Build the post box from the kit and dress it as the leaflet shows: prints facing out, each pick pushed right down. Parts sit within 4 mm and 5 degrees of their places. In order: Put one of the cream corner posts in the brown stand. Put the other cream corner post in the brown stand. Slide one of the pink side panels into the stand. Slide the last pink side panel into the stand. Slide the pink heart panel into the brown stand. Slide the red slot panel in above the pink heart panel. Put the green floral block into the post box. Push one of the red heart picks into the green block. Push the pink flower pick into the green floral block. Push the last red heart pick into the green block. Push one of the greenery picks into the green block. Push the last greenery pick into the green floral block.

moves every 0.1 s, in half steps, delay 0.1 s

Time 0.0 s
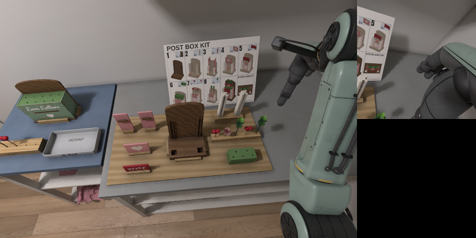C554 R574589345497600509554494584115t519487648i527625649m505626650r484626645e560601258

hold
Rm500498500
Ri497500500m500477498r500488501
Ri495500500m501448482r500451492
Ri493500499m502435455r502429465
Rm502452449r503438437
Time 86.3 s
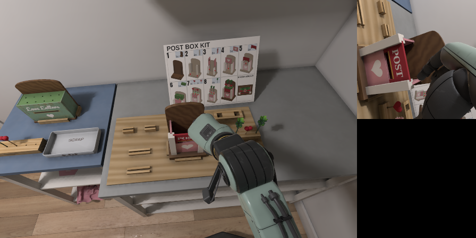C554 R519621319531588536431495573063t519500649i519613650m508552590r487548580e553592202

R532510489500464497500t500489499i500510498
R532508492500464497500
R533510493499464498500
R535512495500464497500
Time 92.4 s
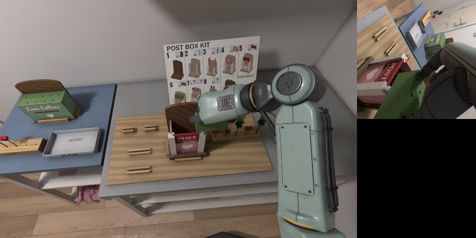C554 R516609334497587549400501494068t519495649i520609650m508554576r487551568e548591233

R423524520
R452536511
R481536505
R498524501
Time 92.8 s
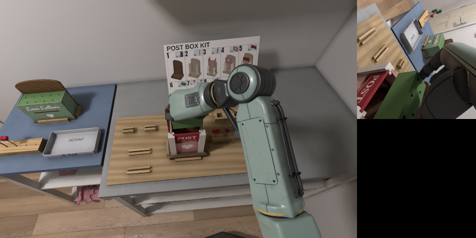C554 R499613338498587549400501494068t519495649i520609650m508554576r487551568e544590237

Rt501511502
R502502499
hold
hold
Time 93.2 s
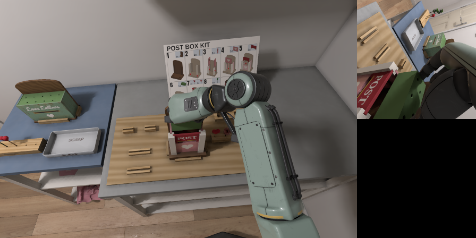C554 R499616338497587550400500494068t520494649i520609650m508554576r487551568e545590236

R502504499500498503500
R503508500501498504500
R503508500501498504500
hold
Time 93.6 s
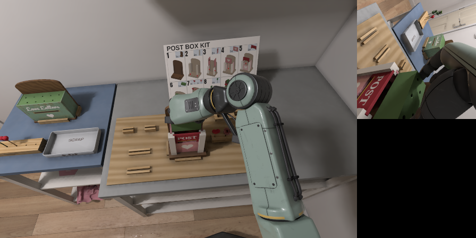C554 R499617338495587550400498493068t520494649i520609650m508554576r487551568e545590235

R500500500500500500500
hold
hold
R498500501
R498502501
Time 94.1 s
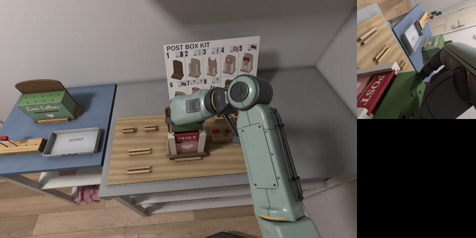C554 R499617338494586550400498492068t520494649i520609650m508554576r487551568e545590235

R498504501
R497506503
R498506501
R500508500
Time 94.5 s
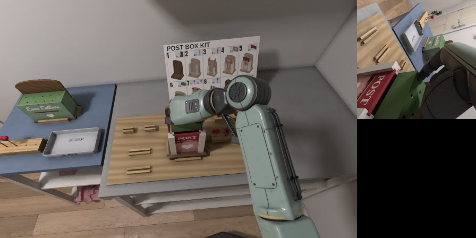C554 R499618338494586550400498492068t520494649i520609650m508554576r487551568e545590235

R502506499
hold
hold
hold
R500518500
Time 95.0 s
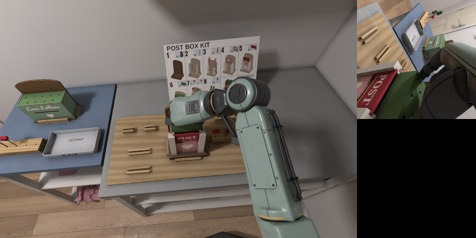C554 R499619338494586550400498492068t520494649i520609650m508554576r487551568e545590235

R500534500
R500532500
R500522500
hold
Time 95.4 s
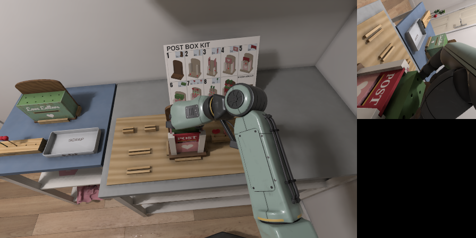C554 R499624338494587550400498492068t520494649i520609650m508554576r487551568e545591234

hold
R499502498
hold
R500502500
hold
